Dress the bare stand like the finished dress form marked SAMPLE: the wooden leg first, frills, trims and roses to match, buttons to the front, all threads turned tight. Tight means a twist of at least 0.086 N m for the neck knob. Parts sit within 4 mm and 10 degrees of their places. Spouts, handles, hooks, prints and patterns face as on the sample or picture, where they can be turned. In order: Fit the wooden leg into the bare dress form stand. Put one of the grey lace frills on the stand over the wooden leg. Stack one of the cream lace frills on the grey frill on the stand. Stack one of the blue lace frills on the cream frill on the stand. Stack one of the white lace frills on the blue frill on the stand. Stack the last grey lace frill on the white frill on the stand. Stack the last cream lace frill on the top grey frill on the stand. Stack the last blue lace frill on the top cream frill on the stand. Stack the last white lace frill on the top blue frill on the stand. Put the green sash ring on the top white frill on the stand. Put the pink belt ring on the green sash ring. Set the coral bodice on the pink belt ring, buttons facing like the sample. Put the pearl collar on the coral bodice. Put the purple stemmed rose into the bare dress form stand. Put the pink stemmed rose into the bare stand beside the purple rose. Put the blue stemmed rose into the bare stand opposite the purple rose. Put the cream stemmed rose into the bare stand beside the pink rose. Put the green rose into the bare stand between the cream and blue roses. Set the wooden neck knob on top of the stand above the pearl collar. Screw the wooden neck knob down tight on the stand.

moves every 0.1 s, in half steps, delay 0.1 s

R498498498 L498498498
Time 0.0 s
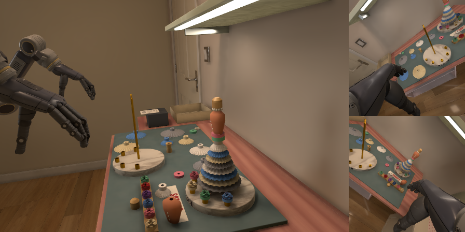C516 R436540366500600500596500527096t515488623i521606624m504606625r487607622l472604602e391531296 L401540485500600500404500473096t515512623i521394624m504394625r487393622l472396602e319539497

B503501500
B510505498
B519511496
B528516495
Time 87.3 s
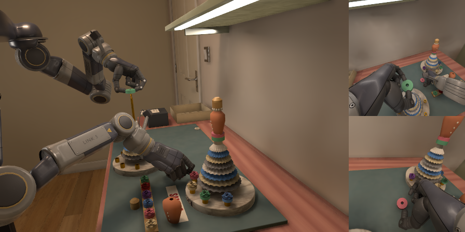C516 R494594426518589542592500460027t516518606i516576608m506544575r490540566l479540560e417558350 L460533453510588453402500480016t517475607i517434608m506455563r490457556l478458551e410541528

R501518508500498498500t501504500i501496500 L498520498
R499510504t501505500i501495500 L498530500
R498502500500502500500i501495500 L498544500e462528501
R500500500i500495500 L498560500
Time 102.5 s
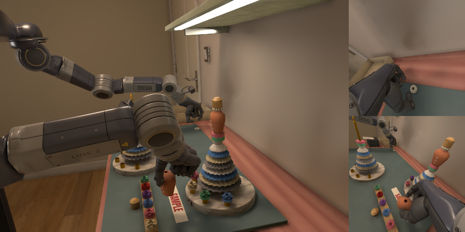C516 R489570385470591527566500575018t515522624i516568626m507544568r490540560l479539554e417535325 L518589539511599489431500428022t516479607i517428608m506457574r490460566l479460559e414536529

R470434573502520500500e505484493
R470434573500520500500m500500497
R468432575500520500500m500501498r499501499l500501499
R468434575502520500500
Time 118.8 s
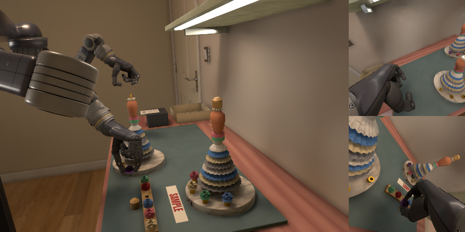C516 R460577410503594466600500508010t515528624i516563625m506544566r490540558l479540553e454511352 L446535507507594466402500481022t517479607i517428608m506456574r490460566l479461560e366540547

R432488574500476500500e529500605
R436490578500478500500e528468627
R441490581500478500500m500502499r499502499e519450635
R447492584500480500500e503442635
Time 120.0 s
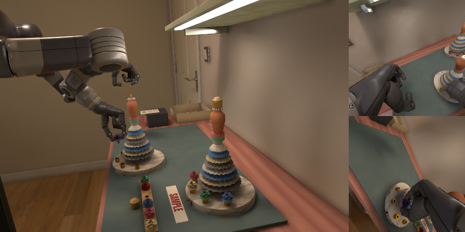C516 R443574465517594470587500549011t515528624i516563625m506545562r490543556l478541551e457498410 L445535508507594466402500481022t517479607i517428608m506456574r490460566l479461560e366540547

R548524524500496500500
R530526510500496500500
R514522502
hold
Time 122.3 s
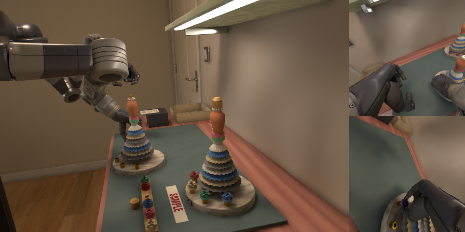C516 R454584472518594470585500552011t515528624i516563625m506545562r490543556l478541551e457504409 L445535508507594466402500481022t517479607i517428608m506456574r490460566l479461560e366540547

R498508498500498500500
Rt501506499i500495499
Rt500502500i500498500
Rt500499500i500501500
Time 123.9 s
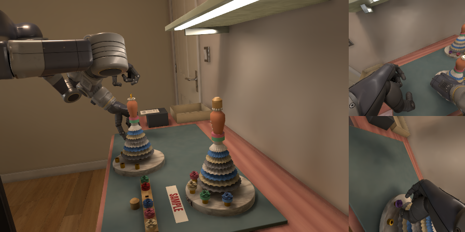C516 R450575474518594470585500552019t515523624i515571625m506543573r490541565l478539558e456501411 L445535508507594466402500481022t517479607i517428608m506456574r490460566l479461560e366540547

R441474438500506500500
R442484419500506500500t500498500i500501500e507498481
R457494407500506500500e512494470
R474502401500506500500
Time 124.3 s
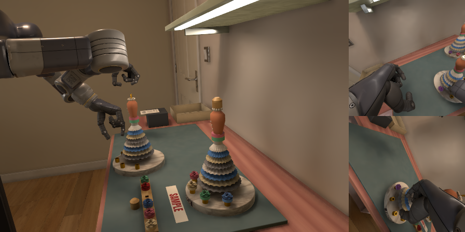C516 R438571459517594470588499548022t515521624i515573625m506544574r490541566l478539559e457499409 L445535507507594466402500481022t517479607i517428608m506456574r490460566l479461560e366540547

R494506398500506500500
R512508397498506500500e518492425
R526510399498506500500e514482411
R535510404500504500500e508476398
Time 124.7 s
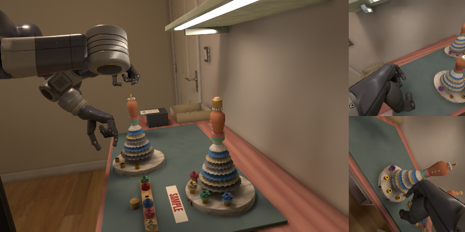C516 R438572437516594470590499544022t515521624i515573625m506544574r490541566l478539559e461498395 L446535507507594466402500481022t517479607i517428608m506456574r490460566l479461560e366540547

R544508409500504500500e500466387
R550508410500504500500e488456385
R554508412500504500500e475452382
R557506415500504500500e464448388
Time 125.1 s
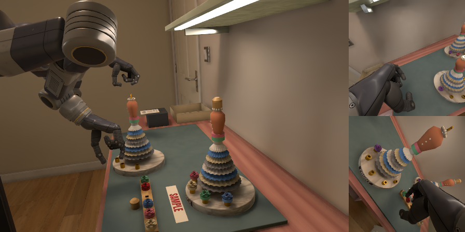C516 R448574417515594470591499542022t515521624i515573625m506544574r490541566l478539559e461491371 L445535507507594466402500481022t517479607i517428608m506456574r490460566l479461560e366541547

R559506417498504500500e456448399
R561506419500504500500
R562506421500504500500e437480396
R562508421e429506395
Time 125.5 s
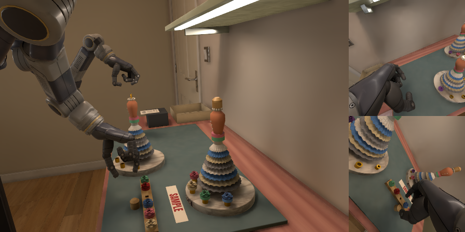C516 R462576399513594469592500539022t515521624i515573625m506544574r490541566l478539559e451480347 L445535507507594466402500481022t517479607i517428608m506456574r490460566l479461560e366540547

R558512423500502498500e431516411
R551518430500504500500e442520433
R537520450
R522518471
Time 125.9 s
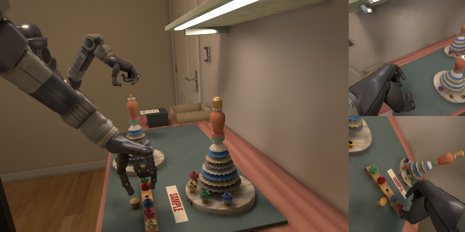C516 R474579383512594468593500537022t515521624i515573625m506544574r490541566l478539559e436482328 L445535507507594467402500481022t517479607i517428608m506456574r490460566l479461560e366541547

R508512487
hold
hold
hold
hold
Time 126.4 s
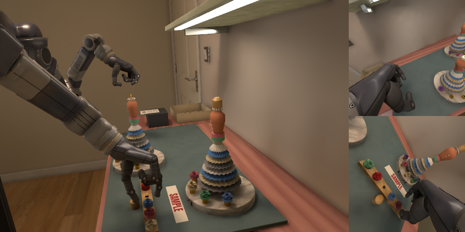C516 R476582380512594468593500537022t515521624i515573625m506544574r490541566l478539559e434484326 L445535507507594466402500481022t517479607i517428608m506456574r490460566l479461560e366540547

hold
R498500502
hold
R498498500
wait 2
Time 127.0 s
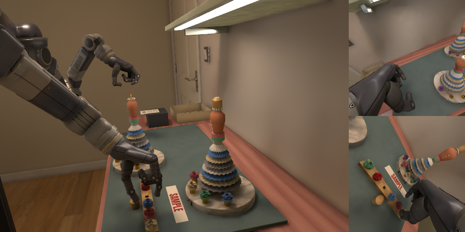C516 R476581380512594468593500537022t515521624i515573625m506544574r490541566l478539559e434484326 L445535507507594466402500481022t517479607i517428608m506456574r490460566l479461560e366540547

R499514496e494524489
R503528490e485548478
R502532488e487542482
R503528490
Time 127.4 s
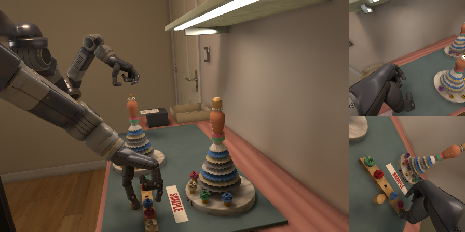C516 R477585379512594468593500537022t515521624i515573625m506544574r490541566l478539559e432489323 L445535507507594466402500481022t517479607i517428608m506456574r490460566l479461560e366540547

R501524492
R501520494500498500500t501504500i500496500e491526491
R499510496t501505500
R498502498502502498500t500505500i500495500
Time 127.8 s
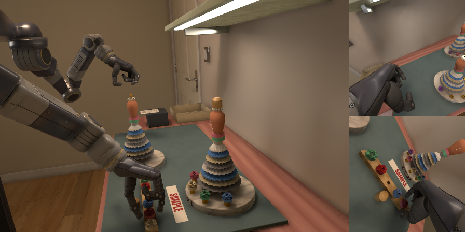C516 R477591378512594468593500537019t515523624i515571625m506544574r490541566l478539559e431495322 L446535507507594466402500481022t517479607i517428608m506456574r490460566l479461560e366540547

Rt500504500i500495500
Rt500503500i500495500
Rt500504500i500495500
Rt500504500i500495500
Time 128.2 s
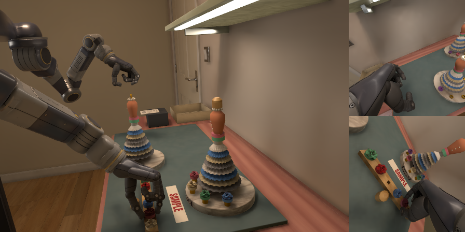C516 R477591377513594469593499537012t515528624i515565626m506544574r490541566l478539559e430497321 L445535507507594466402500481022t517479607i517428608m506456574r490460566l479461560e366540547

Rt500501499i500498499
Rt500506498i501494498m500500498r500500498l501500499
R498490498t500508498i501492498m500500497r500500497l501501497
R498478500i501493498m500500497
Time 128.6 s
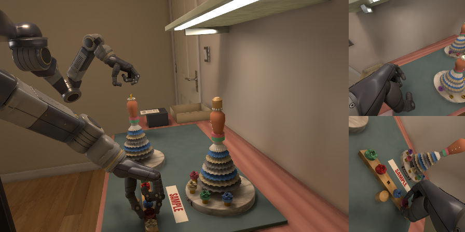C516 R477591377513594469593499537010t515529624i515564625m506544573r490541565l479539559e430497321 L445535507507594466402500481022t517479607i517428608m506456574r490460566l479461560e366540547

R498474500t501508498i501492498m500500497r500500497l501500497
R496472503500498500500m500500497r500500497l500500498
R488470512498494500500m500500497l500500498
R477470525498492500500m500500497r500500497l500500498
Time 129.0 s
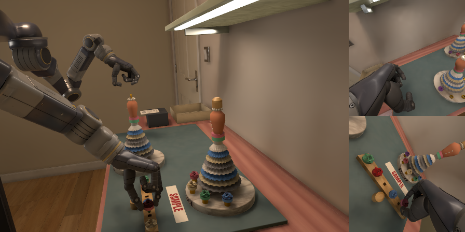C516 R477585378513594469593499538010t515529624i515564625m507544569r490541561l479540555e429492321 L445535507507594466402500481022t517479607i517428608m506456574r490460566l479461560e366540547

R466472545500490500500e518488514
R454476561500486500500m500500497r500501497l500501498e529498522
R443482571500482500500e536512527
R438486577500480500500m500500497r500501498l500501498e546524538
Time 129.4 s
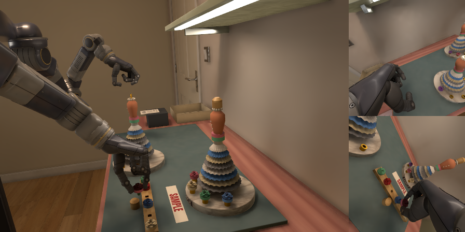C516 R469579389516594470589500546010t515529624i515564625m507544566r490541558l478540553e433490324 L445535507507594467402500480022t517479607i517428608m506456574r490460566l479461560e366540547

R438488579500480500500e554532553
R438490579498480500500e559538562
R439494581498480500500m500501499r499501499l500501500e561546572
R441494583500478500500e556546581
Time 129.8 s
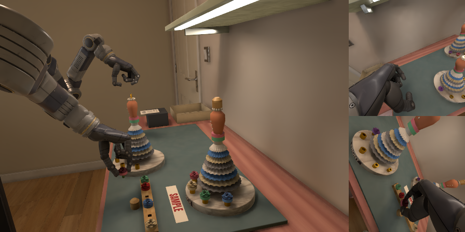C516 R456577407521594472580500560010t515529624i515564625m507544563r490542556l478541551e444496334 L445535507507594467402500480022t517479607i517428608m506456574r490460566l479461560e366540547

R445494582500478500500e551542588
R445496584500478500500e546540599
R450496588500476500500e537536602
R458496589500474500500e526526595
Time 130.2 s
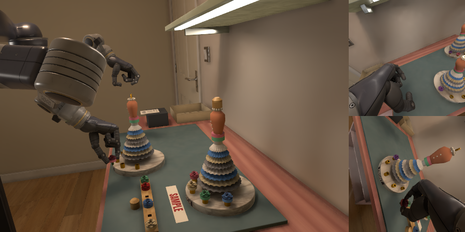C516 R444576426525594476569500573010t515529624i515564625m507545563r489543556l478542551e456506354 L445535507507594467402500480022t517479607i517428608m506456574r490460566l479461560e366540547

R468496591502474500500e516518587
R477498594502474502500e511510577
R493500592502474502500e507498562
R508502588502474500500e504492546
